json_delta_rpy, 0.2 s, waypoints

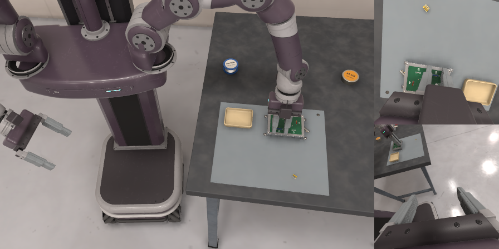R 329 -61 184, 17 73 -66, 97 -23 0, 94. L 192 561 34, 25 -4 -97, -15 -99 0, 24. Camera 809 336 999, -55 -6 -83, 0 100 -6

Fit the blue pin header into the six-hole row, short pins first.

{"right": {"position": {"x": 0.0, "y": -0.1, "z": 0.0}, "rotation": {"roll": 0.1, "pitch": 0.0, "yaw": 0.0}}, "left": {"position": {"x": 0.2, "y": 0.1, "z": -1.8}, "rotation": {"roll": 0.1, "pitch": 0.0, "yaw": 0.1}}}
